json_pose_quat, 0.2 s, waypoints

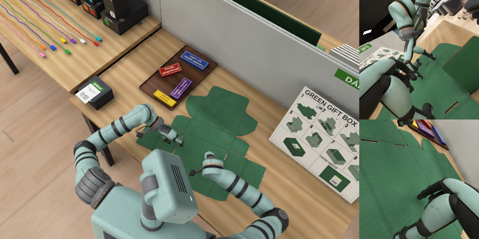R 451 -15 22, -1 -1 -100, 91 41 -1, 49, tips 16 -5 105, 15 77 107, 5 37 62. L 451 142 63, 1 -35 -94, -3 94 -35, 32, tips 13 -9 91, 13 -70 91, 5 -37 62. Base. Camera -116 -202 1356, 45 26 -85, 48 -88 -1
{"right": {"position": [0.451, -0.015, 0.022], "rotation": [0.003, -0.544, -0.839, 0.005], "gripper": 0.049, "thumb": [0.016, -0.005, 0.105], "index": [0.015, 0.077, 0.107], "middle": [0.005, 0.037, 0.062]}, "left": {"position": [0.451, 0.142, 0.063], "rotation": [0.000, 0.018, -0.984, 0.177], "gripper": 0.032, "thumb": [0.013, -0.009, 0.091], "index": [0.013, -0.070, 0.091], "middle": [0.005, -0.037, 0.062]}, "base": [0.000, 0.000, 0.000]}

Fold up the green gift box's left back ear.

{"right": {"position": [0.501, -0.014, 0.024], "rotation": [0.000, -0.544, -0.839, 0.002], "gripper": 0.059, "thumb": [0.013, -0.011, 0.104], "index": [0.013, 0.089, 0.104]}, "left": {"position": [0.494, 0.162, 0.053], "rotation": [-0.004, 0.019, -0.984, 0.176], "index": [0.012, -0.070, 0.092]}}
